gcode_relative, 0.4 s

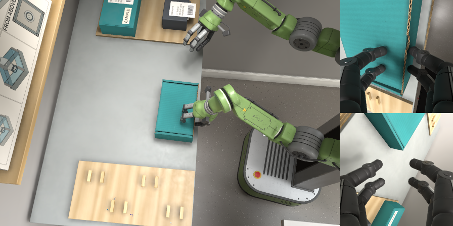R 646 -135 173, 43 62 -65, 34 56 76, 44, tips 18 -30 147, 18 30 146, -18 30 147, -18 -30 146. L 584 125 73, 41 5 -91, -90 -12 -41, 35, tips 18 28 147, 18 -23 144, -18 -27 147, -18 29 146. Base. Camera 557 551 1287, 9 -33 -94, -97 -25 0

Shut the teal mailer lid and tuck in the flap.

T1 G91 G1 X-1.1 Y-88.5 Z16.9 A4.3 B-3.2 C-15.0 S9.6
T1 M100 (thumb) 0.0 8.1 -1.3
T1 M100 (index) 0.0 -8.8 -1.5
T1 M100 (middle) 0.0 -8.9 -2.1
T1 M100 (ring) 0.0 8.9 -1.4
T2 G91 G1 X21.5 Y2.6 Z3.9 A-0.1 B0.1 C-0.1 S43.5
T2 M100 (index) 0.0 -4.4 1.3
